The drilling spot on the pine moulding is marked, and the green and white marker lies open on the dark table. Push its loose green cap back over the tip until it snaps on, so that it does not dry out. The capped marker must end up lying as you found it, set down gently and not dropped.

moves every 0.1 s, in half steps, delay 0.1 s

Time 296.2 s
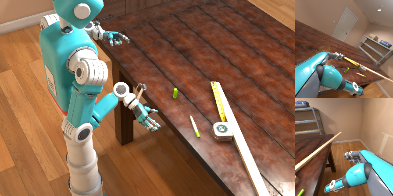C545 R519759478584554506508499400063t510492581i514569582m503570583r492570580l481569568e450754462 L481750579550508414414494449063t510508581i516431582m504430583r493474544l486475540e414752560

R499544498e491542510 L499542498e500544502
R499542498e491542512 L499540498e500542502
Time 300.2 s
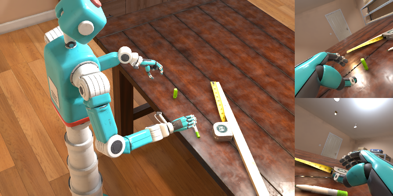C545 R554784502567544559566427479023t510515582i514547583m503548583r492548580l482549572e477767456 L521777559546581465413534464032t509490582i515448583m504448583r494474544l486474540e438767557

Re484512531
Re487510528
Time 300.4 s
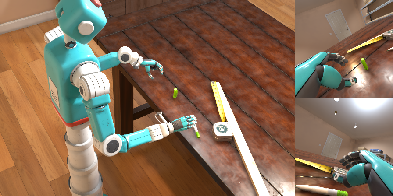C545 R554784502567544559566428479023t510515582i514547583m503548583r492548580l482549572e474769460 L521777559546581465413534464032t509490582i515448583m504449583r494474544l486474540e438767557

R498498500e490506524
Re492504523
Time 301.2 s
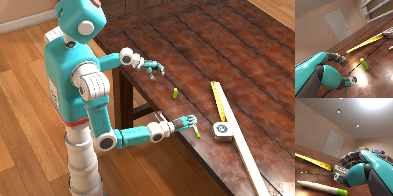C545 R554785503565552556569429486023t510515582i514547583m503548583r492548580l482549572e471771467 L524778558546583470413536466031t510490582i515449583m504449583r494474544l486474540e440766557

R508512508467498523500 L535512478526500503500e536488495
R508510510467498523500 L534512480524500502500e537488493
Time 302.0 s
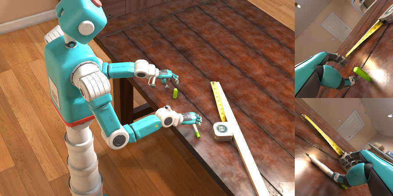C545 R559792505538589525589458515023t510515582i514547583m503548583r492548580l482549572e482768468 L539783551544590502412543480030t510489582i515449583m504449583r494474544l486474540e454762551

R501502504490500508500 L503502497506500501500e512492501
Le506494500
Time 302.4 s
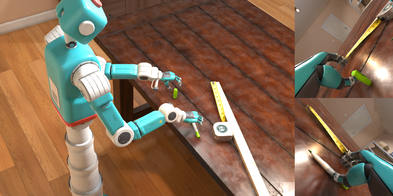C545 R560793506532593517592466518023t510515582i514547583m503548583r492548580l482549572e485768469 L541784550543590507412543483030t510489582i515449583m504449583r494474544l486474540e456761550

hold
hold
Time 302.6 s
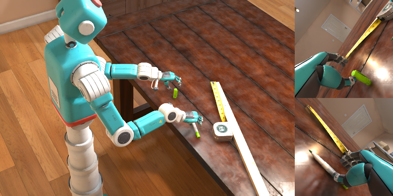C545 R559793506531593517592466518023t510515582i514547583m503548583r492548580l482549572e485768469 L541784550543590507412543482030t510489582i515449583m504449583r494474544l486474540e456761550

hold
R496496501 L495496503
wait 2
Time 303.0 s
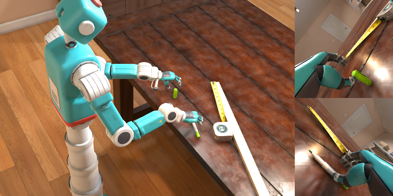C545 R559793506531593517592466518023t510515582i514547583m503548583r492548580l482549572e485768469 L541784550543590507412543482030t510489582i515449583m504449583r494474544l486474540e456761551

hold
R498500501499500506500 L496502501499498504500
R498502501495500511500 L498504500498498508500
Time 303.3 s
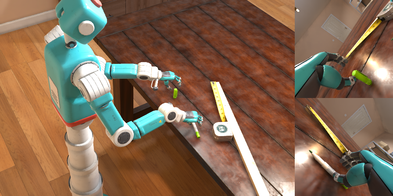C545 R559793506531593517592466518023t510515582i514547583m503548583r492548580l482549572e485768469 L541784550543590507412543482030t510489582i515449583m504449583r494474544l486474540e456761551

R501506502494498517500 L502506500498500516500e522482510
R503510503492498523500 L504510501498500522500e531472516
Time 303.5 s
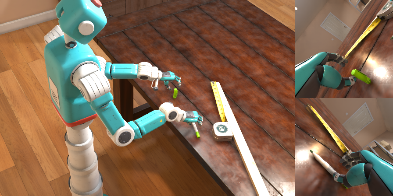C545 R559793506528595516594470518023t510515582i514547583m503548583r492548580l482549572e486767470 L541785550540591506411541481030t510489582i515449583m504449583r494474544l486474540e457760550

R505512505492498525500 L503516503498500524500e531470514
R503514505490500524500 L501520502497498520500e529470509
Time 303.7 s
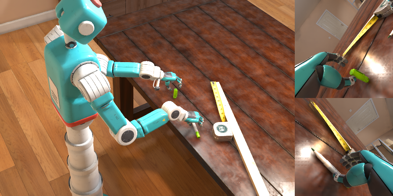C545 R560795507520597513596478519023t510515582i514547583m503548583r492548580l482549572e489766470 L541786550533594506408533481030t510489582i515449583m504449583r494474544l486474540e459758552

R500516502494500517500 L500522502497498514500e522478503
R498516501496500509500 L498522501499500506500e515486500
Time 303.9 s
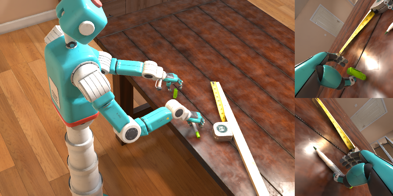C545 R560796507511599510597487520023t510515582i514547583m503548583r492548580l482549572e492765472 L542788550525597505405526481030t510489582i515449583m504449583r494474544l486474540e462755553

R496512501 L496518501e509490498
R496508501 L496510501500500500500e509492498
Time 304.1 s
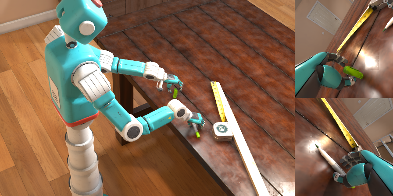C545 R560798507507599509598491520023t510515582i514547583m503548583r492548580l482549572e493764473 L542791550523597504405523480030t510489582i515449583m504449583r494474544l486474540e463754553

L496504501e507494498
hold
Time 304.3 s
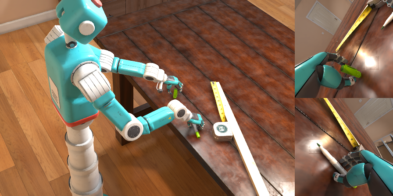C545 R560799507507599508598491520023t510515582i514547583m503548583r492548580l482549572e493764473 L542792551523597504405523480030t510489582i515449583m504449583r494474544l486474540e464754553

hold
Rt500504500i500496500m500495500r500495500l500495500 Lt500495500i500506500m500505500
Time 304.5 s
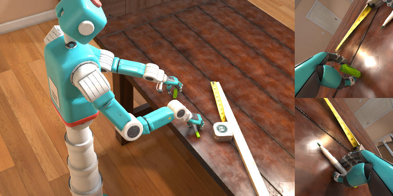C545 R560799507507599508598492520023t510515582i514547583m503548583r492548580l482549572e493764473 L542793551523597504405523480030t510489582i515449583m504449583r494474544l486474540e464753553

hold
Ri500496500m500494500r500495500l500495500 Lt500494500i500506500m500505500
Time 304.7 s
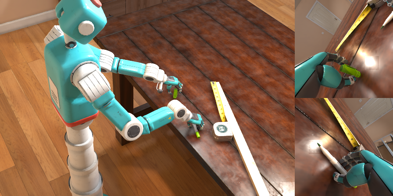C545 R560799507507599508598492520020t510515582i514545583m503545583r492545580l481547572e493764473 L542793551523597504405523480025t510487582i515452583m504452583r494474544l486474540e464753553

Rt500504500i500496500m500494500r500495500l500494500 Lt500494500i500507500m500505500
Rt500504500i500496500m500494500r500495500l500494500 Lt500495500i500507500m500505500
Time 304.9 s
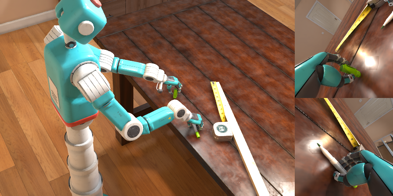C545 R560799507507599508598492520016t510516582i514543583m503542583r492543580l481544572e493764473 L542793551523597504405523480018t510483582i515456583m504455583r494474544l486474540e464753553

Rt500505500i500495500m500494500r500495500l500494500 Lt500494500i500507500m500505500
Rt501500500i500495500m500494500r500495500l501494500 Lt500499500i500504500m500505500
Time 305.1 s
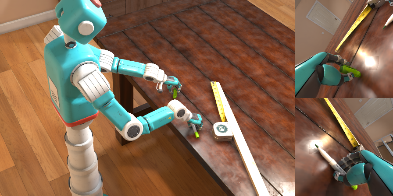C545 R560799507507599508598492520013t510517582i514540583m503538583r492539580l481540572e493764473 L542793551523597504405523480012t510481583i516459584m504458583r494474544l486474540e464753553

Ri500495500r500495500l501495500 Li500502499m500505500
Ri500495500m500499499r500495500 Lt501494498i499506498m500501499
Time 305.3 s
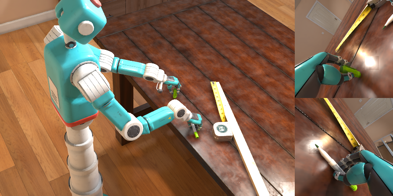C545 R560799507507599508598492520010t510516582i514537583m503536584r492536581l482536573e493764473 L542792551523597504405523480011t509481583i516460584m504460583r494474544l486474540e464753553

Rt500505500i500497500m500498499r500494500l500496500 Lt501486496i499507498m500502498r500500498l500500499
Rt501511498i500497498m500497498r500499499 Ll500500498
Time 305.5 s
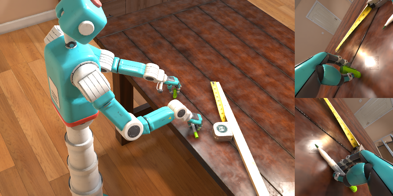C545 R560799507507599508598492520010t510515582i514535583m503535583r492534581l482534572e493764474 L542793551522597504405523480010t509481583i516461583m504461583r494474544l486474540e464753553

Rm500496499r500498499 Lt501489497r500500498
Lt502493498m500505498r500500498l501500498
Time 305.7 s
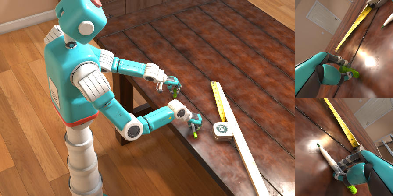C545 R560799507507599508598492520009t510516583i514535583m502535583r491533581l482532573e493764473 L542793551523597504405523480007t509478582i516463583m504459583r494474542l486474538e464753553

Li499504499
Rt500509498
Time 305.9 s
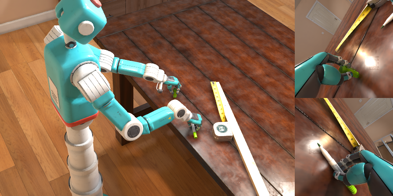C545 R560799507507599508598492520008t510517582i514536582m502534584r491533581l482531573e493764473 L542793551523597504405523480007t509479582i516463583m504460583r494474541l486474537e464753553

Rr501498499 Lr500499499
hold
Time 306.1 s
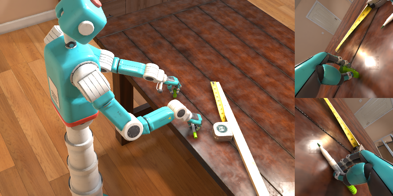C545 R560799507507599508598492520008t510517582i514536582m502534584r491533581l482531573e493764473 L542793551523597504405523480008t510479582i516463584m505460583r494474541l486474537e464753553

hold
R496486499 L494488499
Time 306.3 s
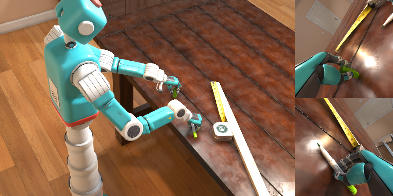C545 R560799507507599508598492520008t510517582i514536582m502534584r492533581l482531573e493764473 L542793551523597504405523480008t510479582i516463584m505460583r494473540l486474537e464753553

R492474498 L492478498
R492476498 L492480498
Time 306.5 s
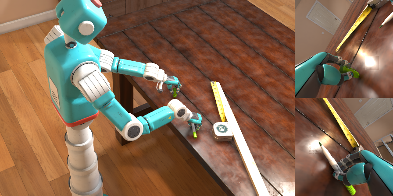C545 R560798507507599508598492520008t510517583i514536582m502534584r492533581l482531573e493764473 L542791551522597504405523480008t510479582i516463584m505460583r494473540l486474537e464754553

hold
hold
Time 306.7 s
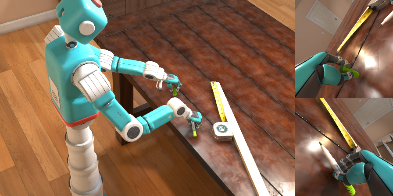C545 R560796507507599508598492520008t511517583i514536582m502534584r492533581l482531573e493764472 L541790550522597504405523480008t510479582i516463584m505460583r494473540l486474537e463754554

hold
R496494501506498500500 L497492497500502500500
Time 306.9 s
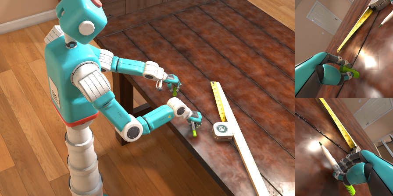C545 R560796507507599508598491520008t511517583i514536582m502534584r492533581l482531573e493764472 L541790550522597504405523480008t510479582i516463584m505460583r494473540l486474537e463754554

R493490502514498502500 L497486495498506500500
R490488506524496504500 L496478491496510499500
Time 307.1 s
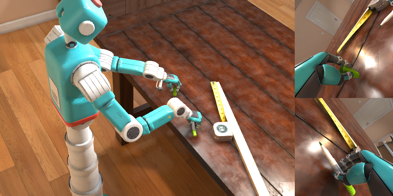C545 R560795507507599511597491521008t511517583i514536582m502534584r492533581l482531573e493764472 L542789550523597504404523481008t510479582i516463584m505460583r494473540l486474537e463754554

R487484509532496504500t498509498m501497498 L497470487494512499500
R485482511536496503500 L497462481494516499500
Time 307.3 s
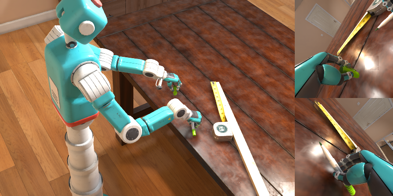C545 R559794508505598521597491521008t511517583i514536582m502534584r492533581l482531573e492764471 L542787549523597502404523484008t510479582i516463584m505460583r494473540l486474537e463753555

R485482509538496504500 L498456477492520498500
R485482509538494504500 L498452477492522498500
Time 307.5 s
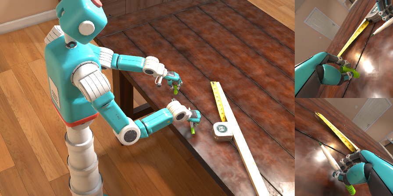C545 R557792509503594534597489521008t510517583i514536582m503534583r492533581l482531573e491765469 L542783546523597498403523490008t510479582i516463584m505460583r494473540l486474537e463753557

R487482509538494506500 L500450477492522498500
R487484511538494506500 L500450477492520498500
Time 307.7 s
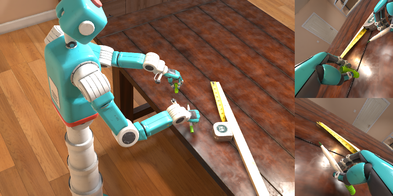C545 R556790511501588547597487522008t510517583i514536582m503534583r492533581l482531573e490765467 L542778544524597493403523497007t510479582i516463584m505460583r494473540l486474537e463752558

R487484511538494504500 L500452477490520498500
R485486511538496504500 L498452477490522498500
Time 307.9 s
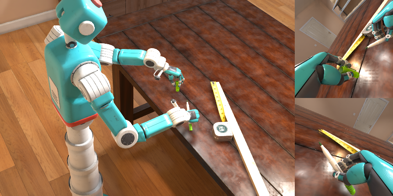C545 R555789512498581558597486522008t510517583i514536582m503534583r492533581l482531573e489765466 L542773541524597489403524503007t510479582i516463584m505460583r494473540l486474537e465750559

R485488511538496506500 L498452477492522498500
R485492511538494506500 L498456477492520498500
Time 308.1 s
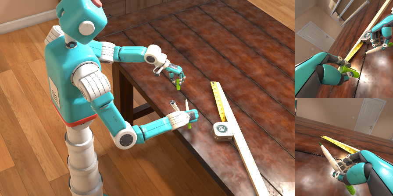C545 R554787513496572569597485521008t510517583i514536582m503534583r492533581l482531573e488766465 L543768539523596483404525510007t510479582i516463584m505460583r494473540l486474537e466748560

R485496511538494504500 L500460475492518498500
R485498511538494504500 L500466475494516499500
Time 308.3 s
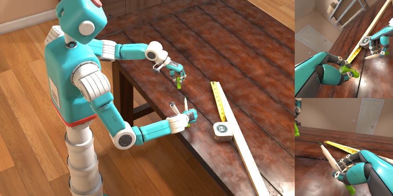C545 R553787515493562578596484522008t510517583i514536582m503534583r492533581l482531573e488766465 L543763536522595479405526516007t510479582i516463584m505460583r494473540l486474537e467746560

R485496511538496504500 L499472473494514499500
R484496513538496504500 L497478472496510499500
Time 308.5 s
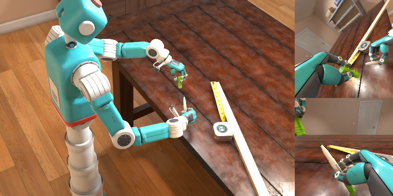C545 R551786516491551586596482521008t510517583i514536582m503534583r492533581l482531573e487767466 L543760533521595476406527521007t510479582i516463584m505460583r494473540l486474537e468744560

R482498512538494506500 L497484472496508499500
R484498513536494505500i499498499 L498486475496508499500e512484495
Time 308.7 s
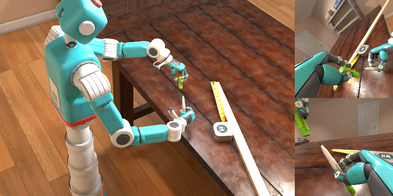C545 R550786517489538592596481520008t510517583i514536582m503534583r492533581l482531573e486767469 L544758530521594474407527524007t510479582i516463584m505460583r494473540l486474537e469743559

R487496511534494505500 L499488479e511482499
R487496509528496503500 L497492487498504500500e508486500
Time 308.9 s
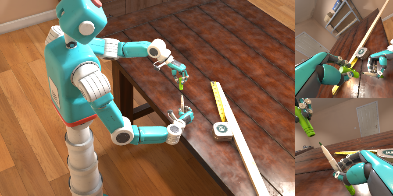C545 R549786519486526596596480519008t510517583i514536582m503534583r492533581l482531573e486767471 L544757528520594472408528526007t510479582i516463584m505460583r494473540l486474537e470742558

R490496508520498501500 L496494491e504490499
hold
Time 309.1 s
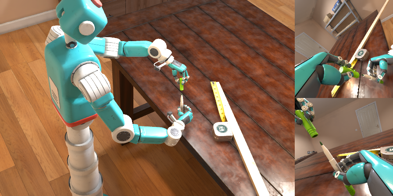C545 R548785520485516597596479519008t510517583i513536582m503534583r492533581l482531573e487767474 L544756526520594472408528527007t510479582i516463584m505460583r494473540l486474537e471741558

hold
R496498499500500500500
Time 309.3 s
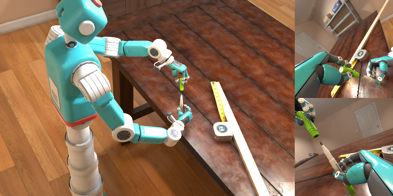C545 R548785520484514598596479518008t510517583i513536582m503534583r492533581l482531573e487767475 L544756526520594472408528527007t510479582i516463584m505460583r494473540l486474537e471740559

hold
R496498501
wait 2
R494498500 L494500500
hold
